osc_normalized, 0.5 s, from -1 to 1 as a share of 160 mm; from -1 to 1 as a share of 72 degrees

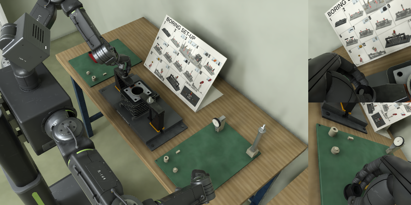R 389 -479 52, 0 0 -100, 71 71 0, 17, tips 12 25 104, 21 55 105, 5 54 105, -8 33 50, -18 33 45. L 467 87 176, 5 -6 -100, -93 -37 -2, 14, tips 13 -24 104, 20 -47 105, 5 -53 105, -8 -36 47, -18 -35 43. Base. Camera -61 -804 1162, 40 51 -76, 79 -61 0

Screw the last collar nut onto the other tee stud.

[0.013, 0.074, 0.080, 0.001, 0.001, 0.028, 0.96, 0.000, 0.000, 0.000, 0.000, 0.000, 0.000, 0.000, 0.008, 0.005, 0.001, 0.005, -0.009, -0.001, 0.006, -0.005, 0.000, 0.000, 0.000, 0.000, 0.000, 0.000, 0.99, 0.000, 0.000, 0.000, 0.000, 0.000, 0.000, 0.000, 0.000, 0.000, 0.000, 0.000, 0.000, 0.000, 0.000, 0.000, 0.000, 0.000, 0.000]
